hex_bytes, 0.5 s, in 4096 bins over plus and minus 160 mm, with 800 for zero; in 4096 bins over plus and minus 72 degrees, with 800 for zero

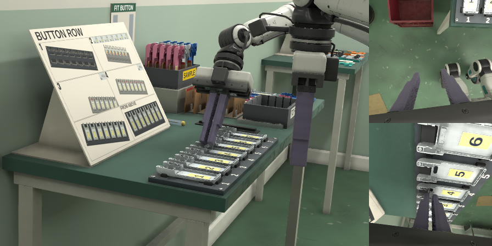R 73 336 1322, -21 82 -54, 93 0 -37, 7. L 201 257 953, 0 100 0, 18 0 98, 51. Base. Camera 379, 1 22 97, 100 -6 0

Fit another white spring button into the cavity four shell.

8297F883C800800800E5F800800800800800800990800800800
